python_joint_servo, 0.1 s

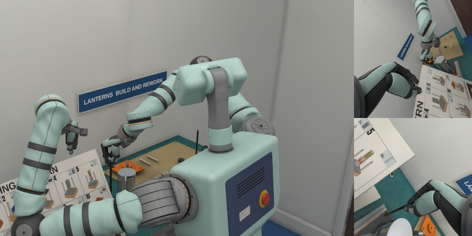R joints 125 45 -102 117 -132 71 -103, 482 -3 175, 1 1 -100, 98 20 1, 0, tips 13 30 105, 14 45 106, 6 36 58. L joints 61 52 8 122 139 -132 59, 426 200 324, 10 -14 -99, -58 80 -17, 9, tips 13 -29 105, 18 -50 105, 4 -50 106. Torso joints 201. Base. Camera -573 1013 957, 57 -73 -39, -78 -63 5
right.servo_j([2.183, 0.792, -1.785, 2.037, -2.298, 1.237, -1.793])
right.gripper.move(0.000)
right.move_thumb(0.013, 0.030, 0.105)
right.move_index(0.014, 0.045, 0.106)
right.move_middle(0.006, 0.036, 0.058)
left.servo_j([1.057, 0.907, 0.146, 2.137, 2.425, -2.305, 1.035])
left.gripper.move(0.009)
left.move_thumb(0.013, -0.029, 0.105)
left.move_index(0.018, -0.050, 0.105)
left.move_middle(0.004, -0.050, 0.106)
torso.move(0.201)
base.move(0.000, 0.000, 0.000)

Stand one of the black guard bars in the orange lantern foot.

right.servo_j([2.179, 0.792, -1.787, 2.037, -2.304, 1.234, -1.789])
right.gripper.move(0.001)
right.move_thumb(0.013, 0.035, 0.103)
right.move_index(0.014, 0.040, 0.104)
left.gripper.move(0.008)
